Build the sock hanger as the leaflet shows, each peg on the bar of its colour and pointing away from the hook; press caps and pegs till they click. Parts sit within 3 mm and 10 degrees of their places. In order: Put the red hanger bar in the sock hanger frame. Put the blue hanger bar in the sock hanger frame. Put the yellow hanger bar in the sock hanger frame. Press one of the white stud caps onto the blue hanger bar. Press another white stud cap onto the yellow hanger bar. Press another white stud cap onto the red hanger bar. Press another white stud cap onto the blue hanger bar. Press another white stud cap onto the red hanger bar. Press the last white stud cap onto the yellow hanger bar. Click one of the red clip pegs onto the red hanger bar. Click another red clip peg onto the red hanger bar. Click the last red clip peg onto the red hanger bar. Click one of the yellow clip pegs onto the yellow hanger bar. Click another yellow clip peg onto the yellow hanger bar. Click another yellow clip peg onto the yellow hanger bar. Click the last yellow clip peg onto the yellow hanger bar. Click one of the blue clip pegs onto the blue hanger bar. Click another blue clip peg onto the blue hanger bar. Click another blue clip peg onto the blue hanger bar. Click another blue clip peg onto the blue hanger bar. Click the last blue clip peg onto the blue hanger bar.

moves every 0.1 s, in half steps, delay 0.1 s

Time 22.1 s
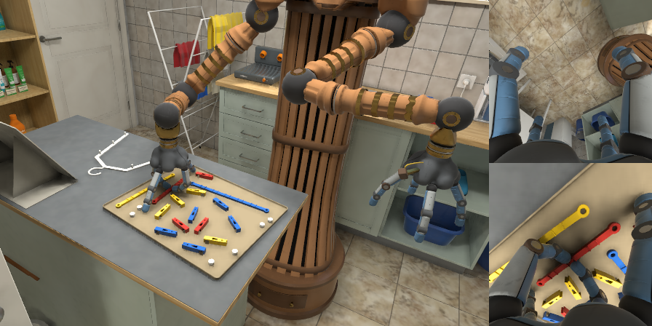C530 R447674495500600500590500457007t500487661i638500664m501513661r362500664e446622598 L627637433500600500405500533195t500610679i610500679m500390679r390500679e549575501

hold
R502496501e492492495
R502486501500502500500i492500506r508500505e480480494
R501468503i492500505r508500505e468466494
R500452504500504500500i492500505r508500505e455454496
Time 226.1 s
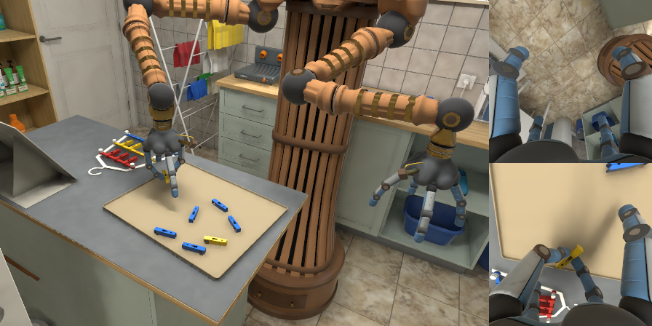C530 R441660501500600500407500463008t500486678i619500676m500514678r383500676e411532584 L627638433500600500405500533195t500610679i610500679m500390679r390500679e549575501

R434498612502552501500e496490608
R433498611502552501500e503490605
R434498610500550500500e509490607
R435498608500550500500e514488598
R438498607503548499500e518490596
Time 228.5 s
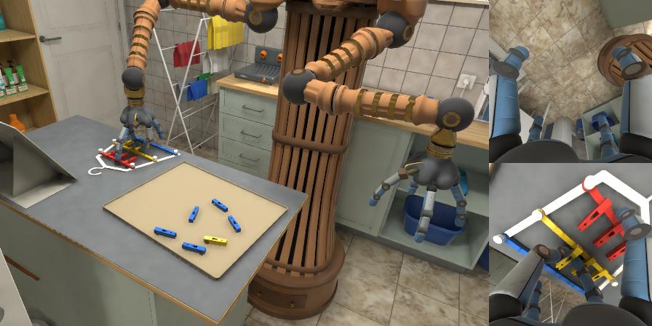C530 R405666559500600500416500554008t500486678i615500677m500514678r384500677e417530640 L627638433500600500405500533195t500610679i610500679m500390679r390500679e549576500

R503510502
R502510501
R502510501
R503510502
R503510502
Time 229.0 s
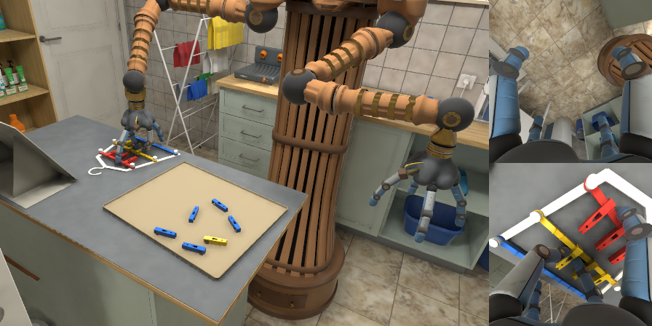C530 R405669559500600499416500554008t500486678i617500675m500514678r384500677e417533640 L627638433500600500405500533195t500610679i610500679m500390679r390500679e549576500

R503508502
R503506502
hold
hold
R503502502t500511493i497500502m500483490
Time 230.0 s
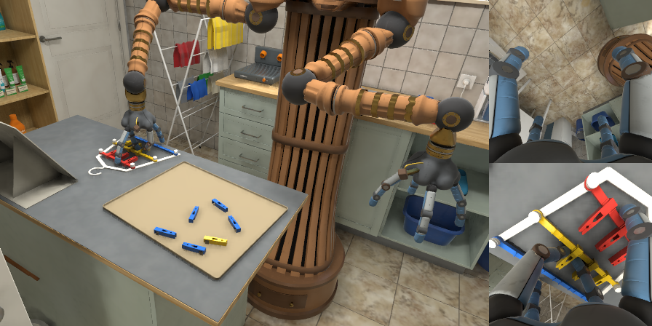C530 R405670559500600500416500554012t500484678i621500674m500516679r384500677e417533640 L627638433500600500405500533195t500610679i610500679m500390679r390500679e549576500

R503476499t500497499m500503499e498482492
R507460497500498500500e500470493
R514454485500492500500t500498500i511500495m500502500r486500493
R521456473500488500500i517500490m500502501r483500491
R533472455500480500500t500499501r483500490
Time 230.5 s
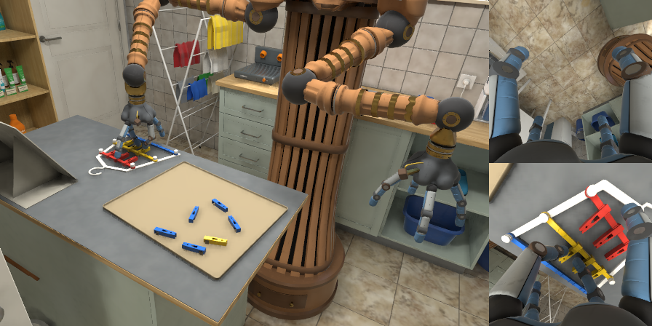C530 R407661557500600500414500551018t500481678i626500672m500519678r378500674e417527639 L627638433500600500405500533195t500610679i610500679m500390679r390500679e549576500

R544490438500472500500t500499501i514500490r484500489e482504439
R555500419500464500500i510500493r486500490e476510417
R563498407500460500500i508500494r490500492e477512405
R570498400500456500500r495500495e479518397
R575498396500454500500e484522393
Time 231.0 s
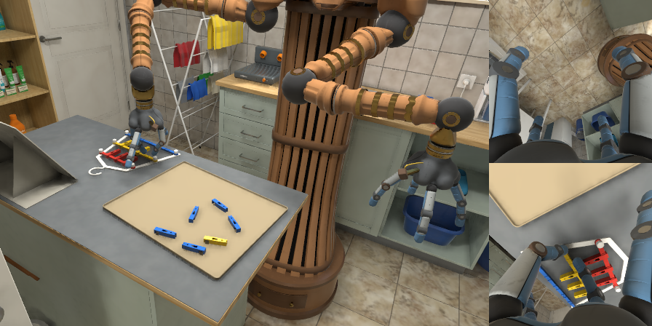C530 R420659536500600500402500522020t500480679i645500659m500520678r356500660e412527623 L627638433500600500405500533195t500610679i610500679m500390679r390500679e549575500

R576498397500454500500e490520388
R575496396500454500500e497520385
R573496395498454499500r499500500e503518386
R572498396498454499500e510520386
R572498396500454500500i501500499e517518383
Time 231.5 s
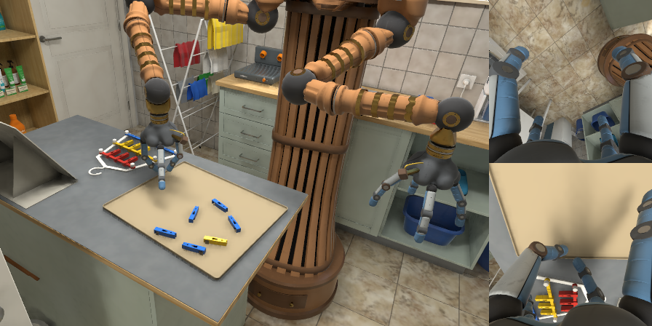C530 R440659506500600500403500477020t500480679i645500658m500520678r353500657e410531592 L627638433500600500405500533195t500610679i610500679m500390679r390500679e549576500

R575498396500454500500e524520383
R575496396497454501500e532524385
R575498396497454501500e536528393
R572496396498454499500e542526392
R572496396500454500500e550522390
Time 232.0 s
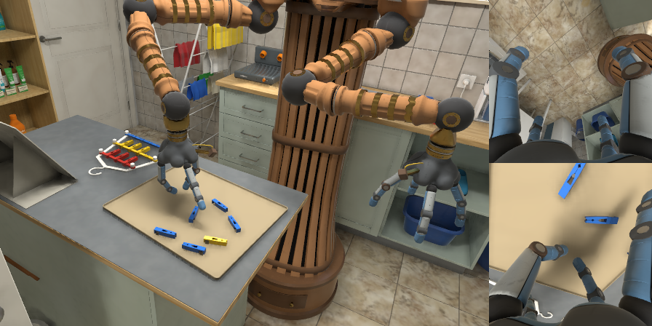C530 R460660477500600500422501437020t500480679i645500659m500520678r354500658e417537561 L627638433500600500405500533195t500610679i610500679m500390679r390500679e549576500

R572498396497456501500e558522392
R574500397497456501500e561530402 Le502508497
R571494398497456501500e563530410
R567498405497458501500e570528414
R561500418497462501500e564526427
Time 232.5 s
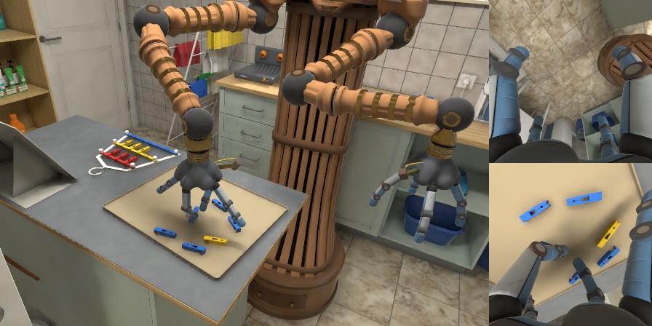C530 R478659448500600501456501410020t500480679i645500659m500520679r354500658e433542533 L627638433500600500405500533195t500610679i610500679m500390679r390500679e549576501

R550496432497470501500e558522442
R537500452497478501500e543522458
R523496467497486501500e535510467
R512504484500492500500e523512482
R506504494e515510488
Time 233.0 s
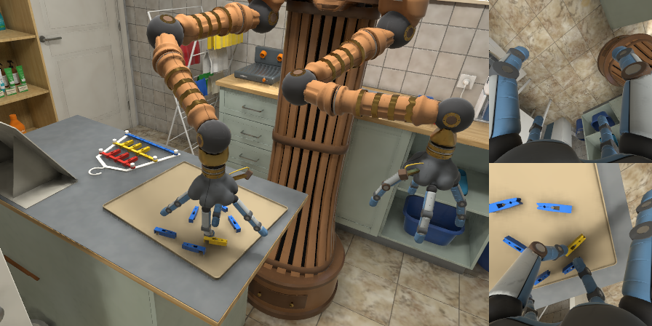C530 R489659432500600501478501402020t500480679i645500659m500520679r354500658e446547519 L627637433500600500405500533195t500610679i610500679m500390679r390500679e549576501

R503512502e508516495
R502504501e504516498
R502500501e503510499
Re504508498
hold
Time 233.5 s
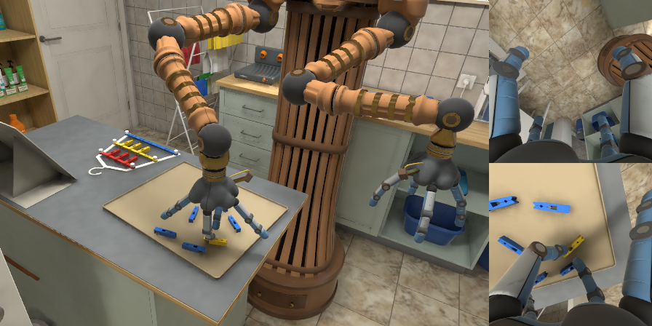C530 R489661432500600500478500402020t500480679i645500659m500520679r354500658e447548518 L627638433500600500405500533195t500610679i610500679m500390679r390500679e549576501

hold
hold
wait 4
R501514503499498502500
R501530503499496502500
R501532503500496500500
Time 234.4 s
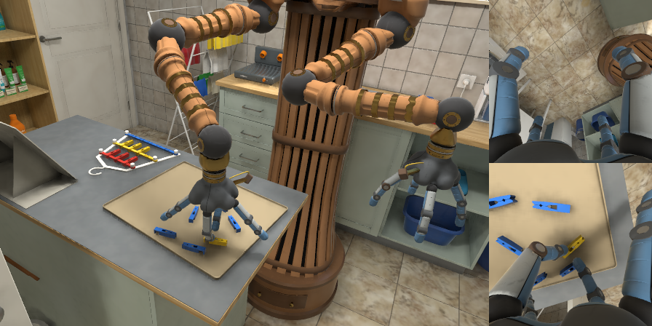C530 R489664432500600500479500402020t500480679i645500659m500520679r354500658e447549518 L627638433500600500405500533195t500610679i610500679m500390679r390500679e549576501

R502524501
R502516501
R502508501
R502502501
R503500502
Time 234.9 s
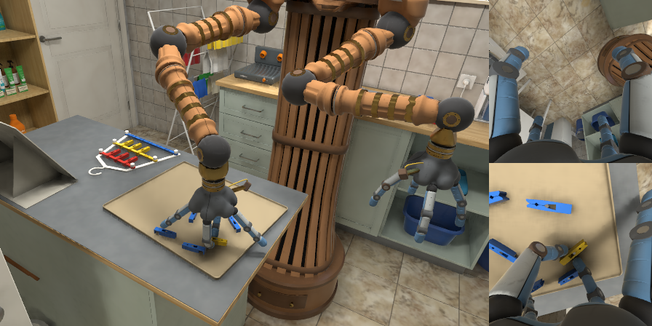C530 R488669432500600500481500402020t500480679i645500659m500520679r354500658e448554518 L627638433500600500405500533195t500610679i610500679m500390679r390500679e549576501

Rt500503500i501500499m500498500
Rt500505500m500496500
Rt500505500
Rt500505500m500495500
Rt500505500m500495500
Rt500503498m500496498
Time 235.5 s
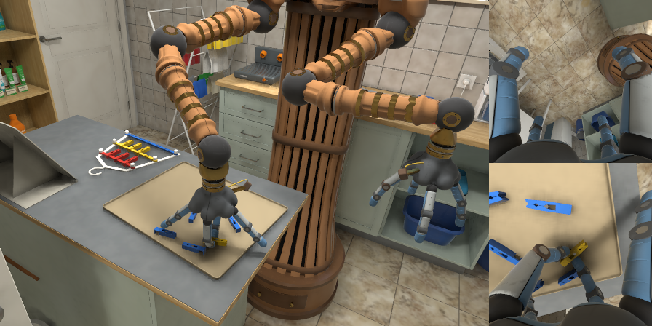C530 R489669432500600500481500402012t500485679i644500659m500517679r354500658e448554518 L627638433500600500405500533195t500610679i610500679m500390679r390500679e549576501

Rt500508494i499500501m500487492r503500503
Rt500514490i495500504m500479486r507500506
Rt500516490i491500507m500478485r509500508
Ri491500507r508500506
Ri492500506r508500506
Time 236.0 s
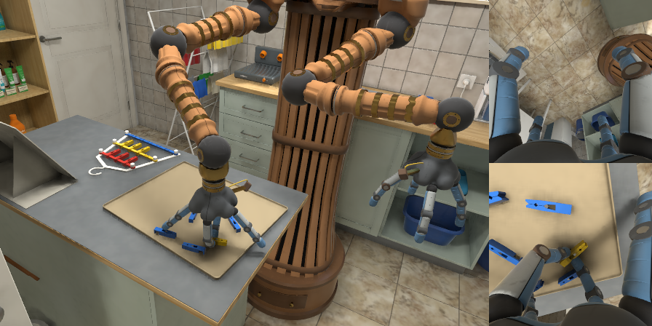C530 R489670432500600500481500402008t500487678i639500663m500514678r360500663e448554518 L627638433500600500405500533195t500610679i610500679m500390679r390500679e549576501

Ri492500505m500479487r507500505
Ri492500505
Ri493500504r503500502
Ri492500504
hold
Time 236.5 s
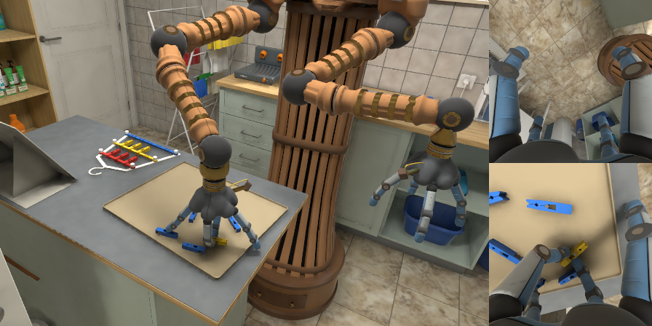C530 R488669432499600500481500402008t500487678i627500672m500514678r369500670e448553517 L627638433500600500405500533195t500610679i610500679m500390679r390500679e549576501

Ri494500503
Ri494500503
hold
R501492503e503498499
R500476504e496488502
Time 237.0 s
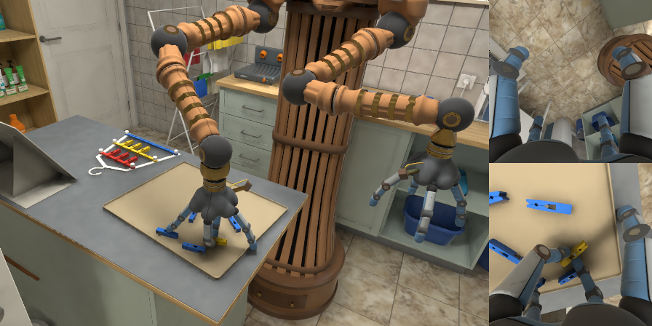C530 R489669432499600500481500402008t500487678i618500676m500514678r370500671e449553517 L627638433500600500405500533195t500610679i610500679m500390679r390500679e549576501

R498460511499498497500e487478509
R491454522499494497500
R480458535500490500500
R468478555500486500500
R457492572501480498500e451488552
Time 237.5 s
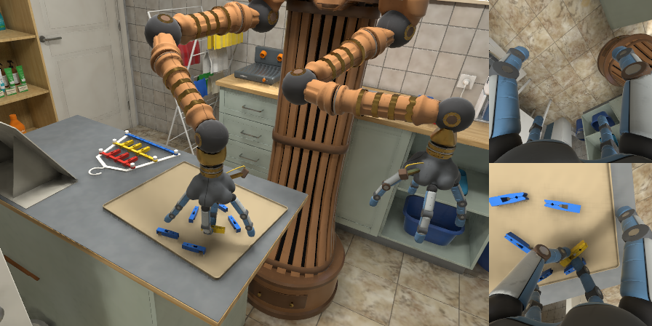C530 R486660437500600500485500401008t500487678i617500677m500514678r374500673e443546522 L627638433500600500405500533195t500610679i610500679m500390679r390500679e549575501

R445498588501474498500e443484566
R439500601500472500500e438480577
R436502611502470501500e439486587 Le502506497
R433494611503468499500e443482592
R433496611503468499500e449478593 Le503496499
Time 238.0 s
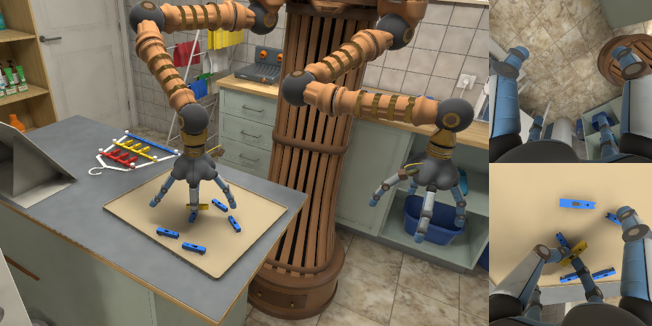C530 R471660461500600499510499400008t500487678i617500677m500514678r374500673e426540543 L627638433500600500405500533195t500610679i610500679m500390679r390500679e549576501

R434502612502470501500e456480597
R434498612502470501500e463478597 Le501502498
R434496610503470499500e467476598
R433496611502470501500e475470597
R436502613502468501500e480474600
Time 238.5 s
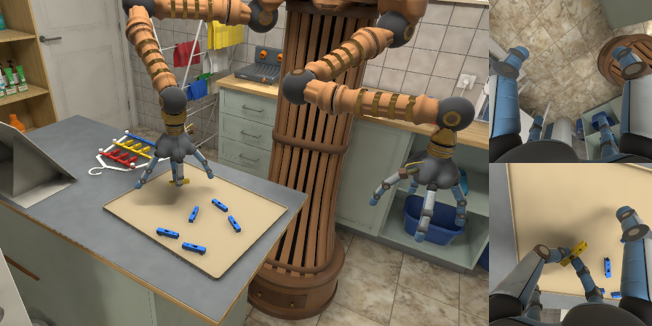C530 R452659492500600499539500408008t500487678i617500677m500514678r374500673e414532572 L627637433500600500405500533195t500610679i610500679m500390679r390500679e549575501

R434498612502468501500e486474602
R433496611503470499500e492474599
R436498611501470498500e499474600
R434498610500470500500e504472595
R438498607502470501500e508474590
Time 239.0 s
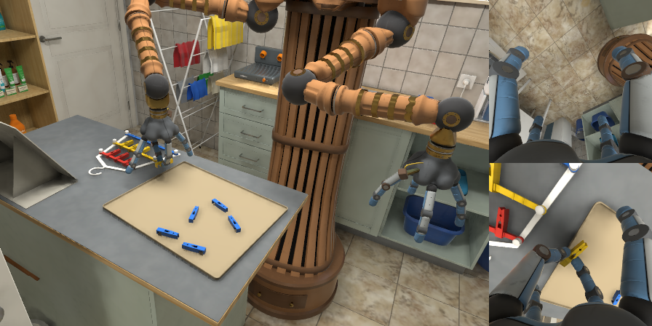C530 R433659523500600500565500424008t500487678i617500677m500514678r374500673e411523602 L627638433500600500405500533195t500610679i610500679m500390679r390500679e549576500

R442498600502472501500e511486585
R449498586502478501500e512510595
R459502569502482501500e511516573
R472508549502486501500
R484514530502492501500
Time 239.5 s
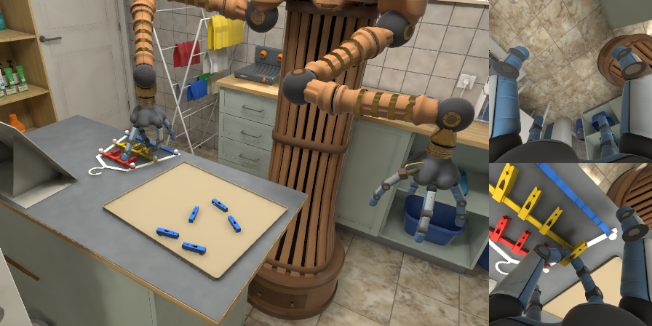C530 R418660548500600500581500442008t500487678i617500677m500514678r374500673e414521627 L627637433500600500405500533195t500610679i610500679m500390679r390500679e549576500

R493520515500496500500
R500520507
R502514504
R502508501
hold
